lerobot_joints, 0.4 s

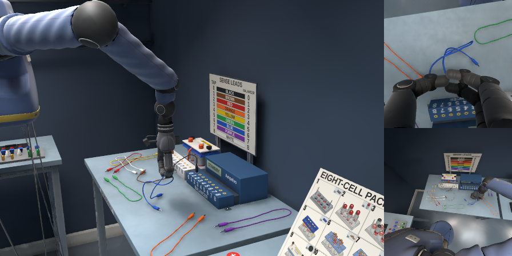R joints 107 68 -135 115 -62 -6 54, 577 -504 132, -1 0 -100, 20 98 0, 0, tips 0 -9 159, 15 5 160, -15 4 160. Torso joints 930. Base. Camera 89 -1854 690, 39 89 -25, 91 -41 -2
{"j1.pos": 107.4, "j2.pos": 68.4, "j3.pos": -134.7, "j4.pos": 115.3, "j5.pos": -62.1, "j6.pos": -5.7, "j7.pos": 54.3, "grip.pos": 0, "thumb_x.pos": 0.0, "thumb_y.pos": -9.4, "thumb_z.pos": 158.8, "index_x.pos": 15.2, "index_y.pos": 4.8, "index_z.pos": 159.8, "middle_x.pos": -15.2, "middle_y.pos": 4.4, "middle_z.pos": 159.8, "t1.pos": 930.2, "forward.pos": 0.0, "left.pos": 0.0, "turn_left.pos": 0.0}

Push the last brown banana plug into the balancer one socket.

{"j1.pos": 100.9, "j2.pos": 70.2, "j3.pos": -136.3, "j4.pos": 109.1, "j5.pos": -54.8, "j6.pos": -7.8, "j7.pos": 46.3, "grip.pos": 0, "thumb_x.pos": 0.0, "thumb_y.pos": 4.8, "thumb_z.pos": 148.9, "index_x.pos": 15.2, "index_y.pos": -6.5, "index_z.pos": 152.7, "middle_x.pos": -15.2, "middle_y.pos": -6.8, "middle_z.pos": 152.6, "t1.pos": 932.2, "forward.pos": 0.0, "left.pos": 0.0, "turn_left.pos": 0.0}
